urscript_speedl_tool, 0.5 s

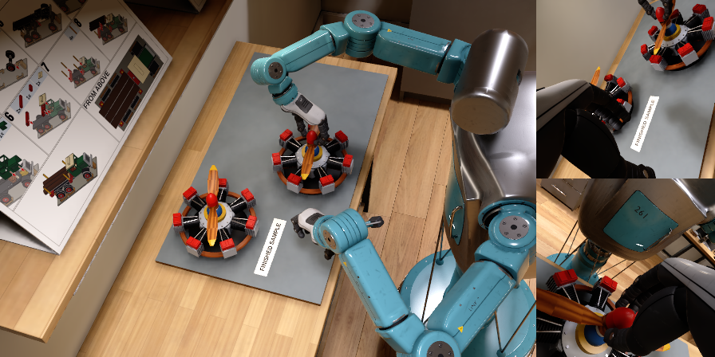R 21 1262 1055, 0 100 -1, 86 -1 -51, 25, tips 16 27 125, 21 68 126, 4 67 126. L 19 1212 706, 0 100 -1, 60 -1 -80, 63, tips 15 -8 124, 21 -86 125, 4 -86 126. Base. Camera 1427, -6 81 59, 100 7 0

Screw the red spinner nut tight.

speedl(in_tool([0.000, 0.001, 0.000, 0.01, 0.00, -0.08]), a=5) # right
rq_move(238) # right
set_thumb([0.000, 0.017, -0.004]) # right
set_index([-0.001, -0.015, -0.004]) # right
set_middle([0.000, -0.009, -0.003]) # right
speedl(in_tool([0.000, 0.000, 0.000, 0.00, 0.00, 0.00]), a=5) # left
rq_move(88) # left
set_thumb([0.000, 0.000, 0.000]) # left
set_index([0.000, 0.000, 0.000]) # left
set_middle([0.000, 0.000, 0.000]) # left
set_base([0.000, 0.000, 0.000])
